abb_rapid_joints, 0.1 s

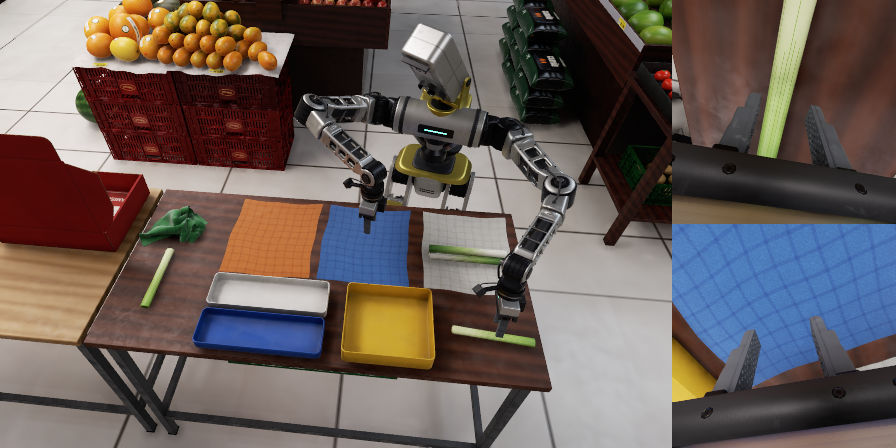R joints 116 33 -116 105 -72 74 -25, 423 -124 116, 0 0 -100, -100 1 0, 50. L joints 92 37 -106 58 -89 68 -60, 617 317 43, 22 5 -97, -97 -12 -22, 45. Torso joints 341. Base. Camera 1405 106 1159, -65 -23 -72, -33 94 0
T_ROB_R: MoveAbsJ [115.6,32.9,-116.4,105.4,-71.6,73.6,-24.7], vmax, fine, tool0;
T_ROB_R: g_MoveTo 49.7;
T_ROB_L: MoveAbsJ [92.4,36.8,-105.9,58.4,-88.5,68.2,-60.1], vmax, fine, tool0;
T_ROB_L: g_MoveTo 44.5;
Set_torso [340.8];
Set_base [0.0,0.0,0.0];

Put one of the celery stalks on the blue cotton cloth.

T_ROB_L: MoveAbsJ [91.2,33.0,-104.8,49.5,-85.1,72.0,-65.5], vmax, fine, tool0;
T_ROB_L: g_MoveTo 50.5;
